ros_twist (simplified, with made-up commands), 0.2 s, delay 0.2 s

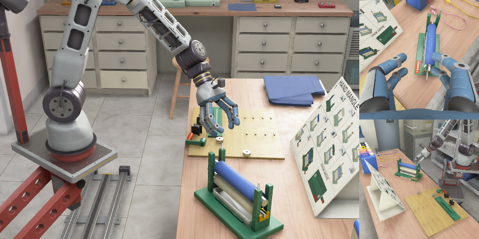R 516 -484 241, -14 -64 -75, -98 21 -1, 50, tips 19 -33 146, 18 34 147, -18 35 147, -18 -34 147. Base. Camera -551 -1165 947, 68 55 -47, 63 -78 -1

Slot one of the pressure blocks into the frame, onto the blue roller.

twist: {linear: {x: 0.143, y: 0.180, z: -0.003}, angular: {x: 0.02, y: 0.00, z: 0.23}}
gripper: {position: 0.051}
thumb: {thumb_x: 0.000, thumb_y: 0.000, thumb_z: 0.000}
index: {index_x: 0.000, index_y: 0.000, index_z: 0.000}
middle: {middle_x: 0.000, middle_y: 0.000, middle_z: 0.000}
ring: {ring_x: 0.000, ring_y: 0.000, ring_z: 0.000}
cmd_vel: {linear: {x: 0.000, y: 0.000}, angular: {z: 0.00}}
